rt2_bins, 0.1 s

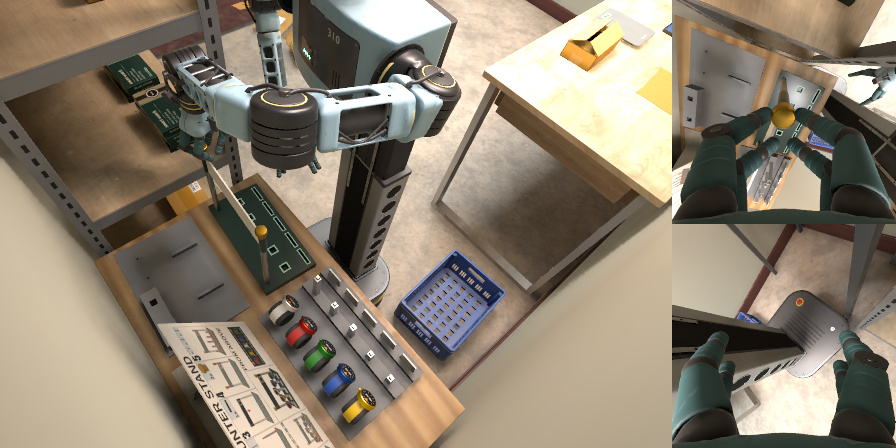R 63 -168 762, 6 61 -79, 63 -64 -45, 112, tips 19 -66 131, 19 66 131, -19 66 131, -19 -66 131. L 369 -74 1130, 0 0 -100, -92 -39 0, 21, tips 19 18 130, 19 -19 131, -19 -12 129, -19 11 129. Base. Camera 555 580 1880, -36 -39 -85, -82 57 9

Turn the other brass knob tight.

0 128 128 128 128 128 128 0 128 128 128 128 128 128 128 128 128 128 128 128 131 127 128 129 128 84 244 128 127 128 128 129 128 128 129 128 128 127 128 128 128 128
